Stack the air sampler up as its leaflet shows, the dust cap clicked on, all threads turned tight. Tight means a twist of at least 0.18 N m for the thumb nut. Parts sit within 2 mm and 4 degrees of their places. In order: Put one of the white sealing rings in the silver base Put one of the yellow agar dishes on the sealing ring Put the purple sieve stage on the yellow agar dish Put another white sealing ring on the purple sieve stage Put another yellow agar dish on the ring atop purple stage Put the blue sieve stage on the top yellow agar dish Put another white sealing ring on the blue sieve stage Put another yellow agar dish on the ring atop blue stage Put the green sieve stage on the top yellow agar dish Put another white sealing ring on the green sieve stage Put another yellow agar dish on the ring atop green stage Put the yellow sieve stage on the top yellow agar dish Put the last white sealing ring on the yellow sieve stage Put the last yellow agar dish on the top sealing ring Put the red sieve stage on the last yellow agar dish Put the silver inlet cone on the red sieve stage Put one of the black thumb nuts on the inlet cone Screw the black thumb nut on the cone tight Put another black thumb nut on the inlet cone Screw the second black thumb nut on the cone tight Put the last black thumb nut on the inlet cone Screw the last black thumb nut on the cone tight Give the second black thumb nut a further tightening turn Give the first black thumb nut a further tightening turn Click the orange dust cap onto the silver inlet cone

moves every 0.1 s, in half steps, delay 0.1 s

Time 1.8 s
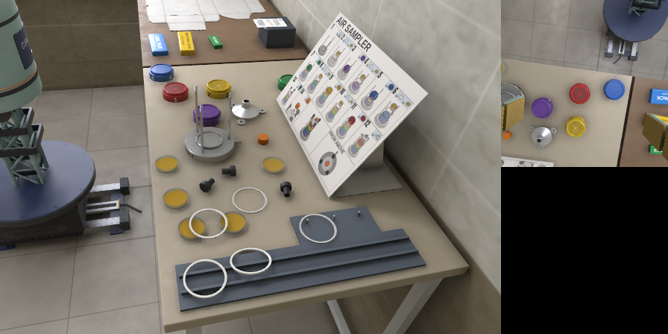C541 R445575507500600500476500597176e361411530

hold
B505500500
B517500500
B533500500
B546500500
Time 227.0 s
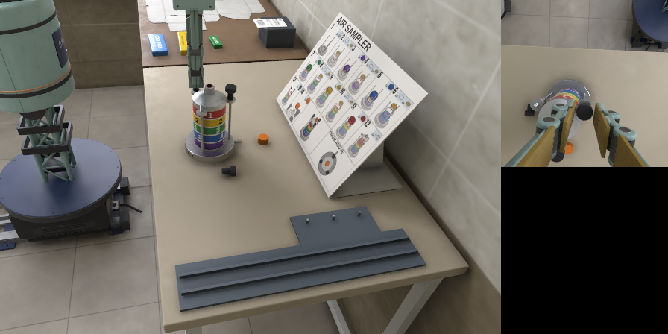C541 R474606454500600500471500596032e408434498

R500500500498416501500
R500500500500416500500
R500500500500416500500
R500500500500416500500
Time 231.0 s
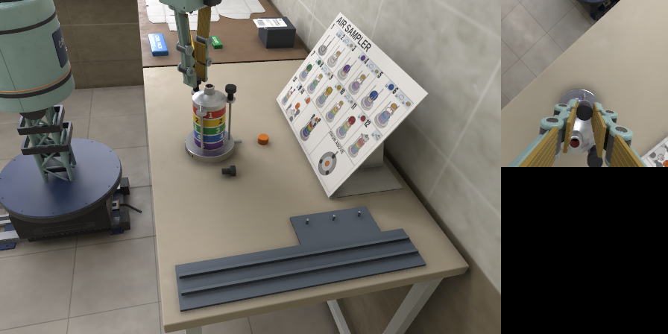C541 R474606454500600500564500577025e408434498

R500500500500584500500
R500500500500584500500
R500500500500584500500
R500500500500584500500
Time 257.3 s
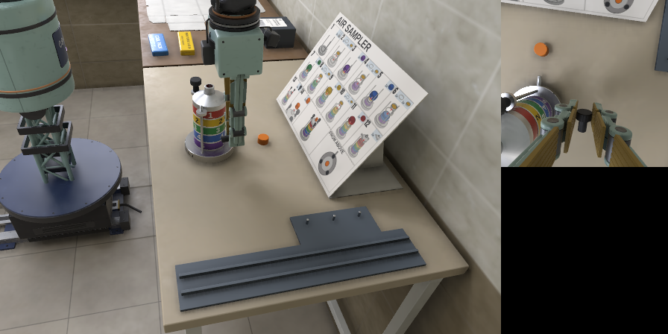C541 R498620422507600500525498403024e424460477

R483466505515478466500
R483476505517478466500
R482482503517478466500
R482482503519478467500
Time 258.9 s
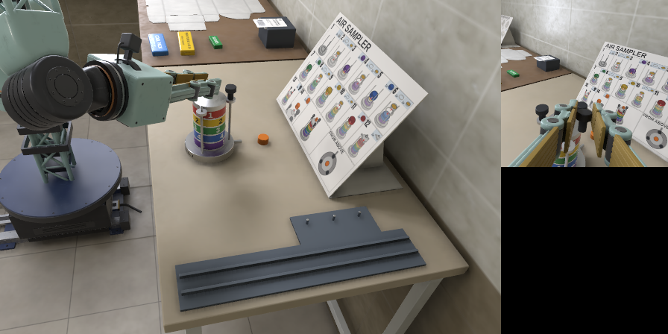C541 R481597428553531579583500444024e395482433

R481528506535478479500
R489546503525486486500
R495548504515494494500
R499534502
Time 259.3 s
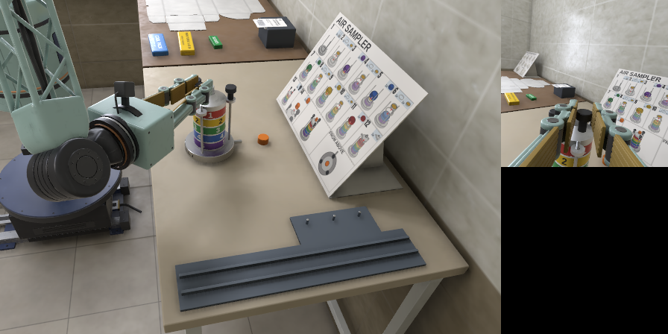C541 R478602429544507590590500456024e399507423

hold
R498502501498500501500
hold
hold
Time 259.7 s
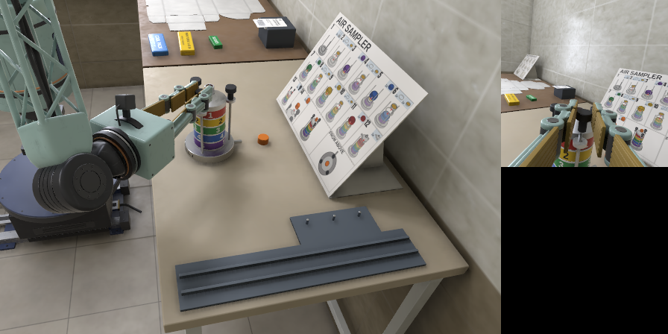C541 R477605429544506590590500456024e400512422

R500504500
R500508500
R500512500
R500512500
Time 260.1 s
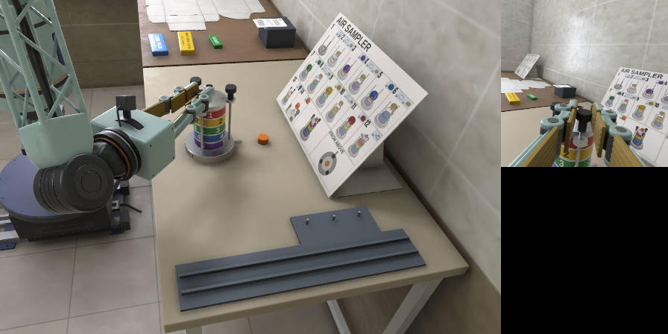C541 R477606429544506590590500456024e400513421

R500510500
R500510500
R499510498
R499510498
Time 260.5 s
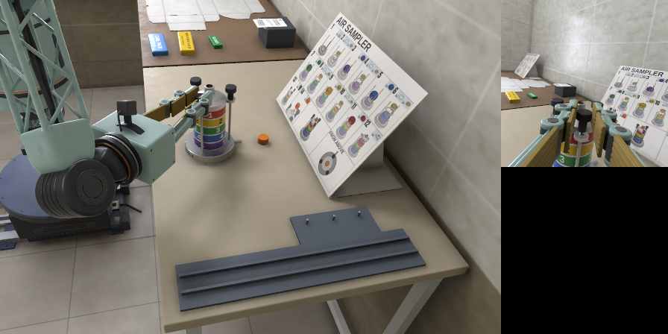C541 R477608429544506590590500456024e401515421

hold
hold
R500500500500500500500
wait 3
R499500498500500500514
hold
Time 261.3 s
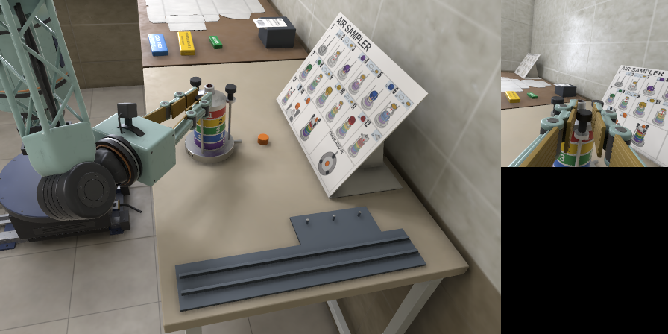C541 R477609429544506590590500456024e401516421

hold
hold
hold
hold
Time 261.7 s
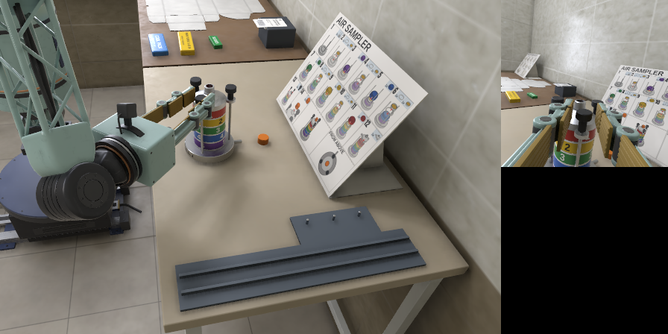C541 R477609429544506590590500456038e401516421

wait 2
R500500500493500504500
R500500500485500506500
R500494500474500512500
R500496500467500516500
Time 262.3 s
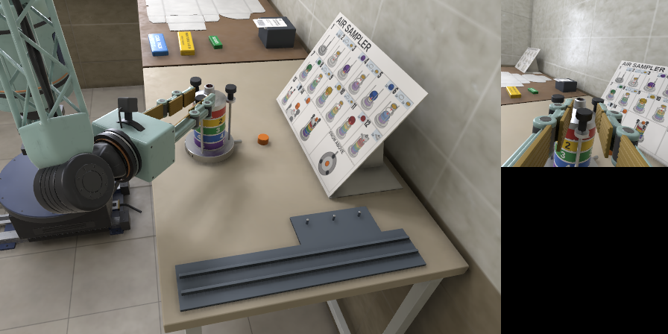C541 R477609429543515589590500456038e400509423

R500492500460500520500
R501494502458500521500
R501492502456500521500
R501494504456498521500
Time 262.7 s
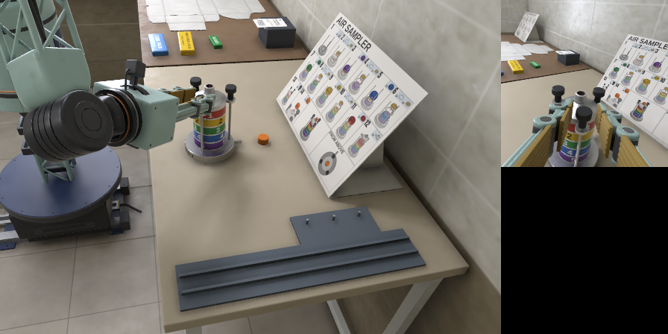C541 R477608429540543581589500455038e399488432

R503494503456498521500
R503494503456498521500
R503494503456500521500
R504494505456500521500
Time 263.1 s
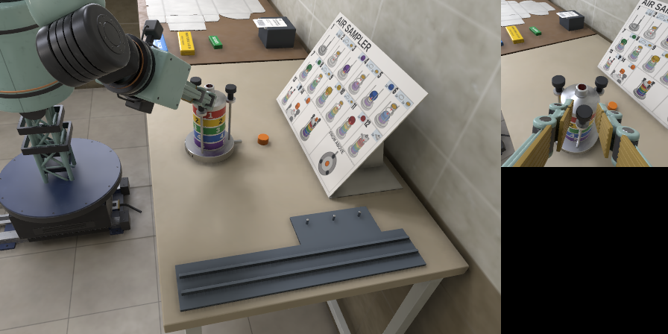C541 R478607430533566567590500456038e400473442

R502496506457498523500
R502496506457498523500
R504496505457500523500
R504496505456500521500
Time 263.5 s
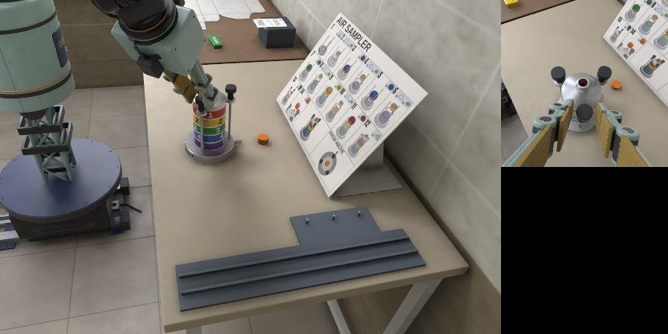C541 R478606431521588542590500456038e402453462

R502498506456498521500
R502498506457498523500
R504498507459500523500
R504500505462500520500
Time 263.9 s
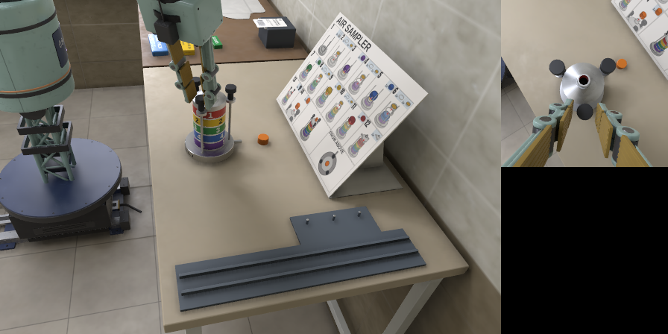C541 R478605432510598519590500456038e405446474

R501500504469500515500
R501500504478500511500
hold
hold
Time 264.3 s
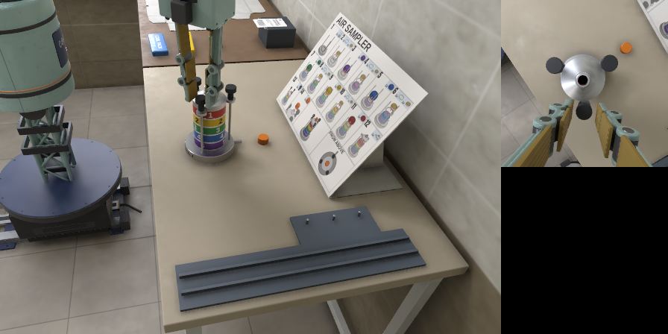C541 R479605433501600500590499456038e410441486

hold
hold
R500500500500466500494
R500500500500432500500
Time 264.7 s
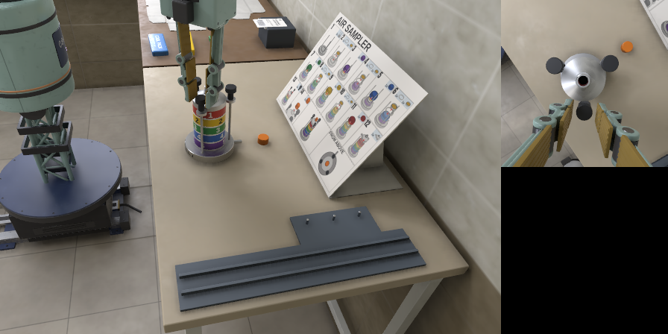C541 R479605433500600500593500463038e410441487

R500500500500414500500
R500500500498414501500
R500500500498414501500
R500500500500414500500
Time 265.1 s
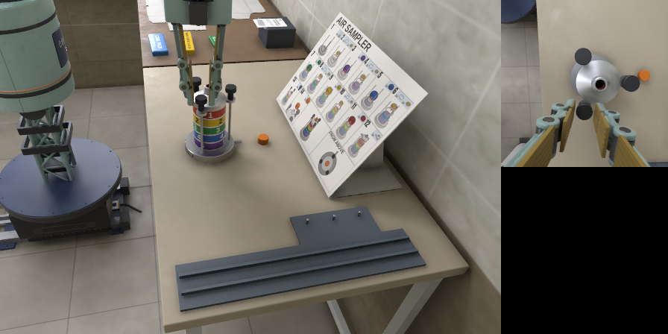C541 R479605433500600500599500516032e410441487

R499500498501414502500
R500500500500416500500
R501500502500414500500
R500502500500414500500
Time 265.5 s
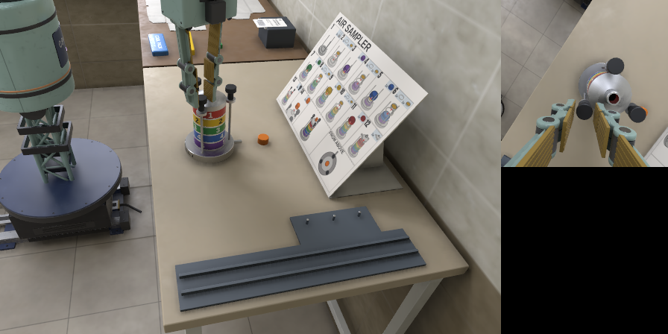C541 R479605433500600500565500576032e410441487

R500502500500414500500
R500500500500416500500
R500498500500416500500
R500500500500414500500
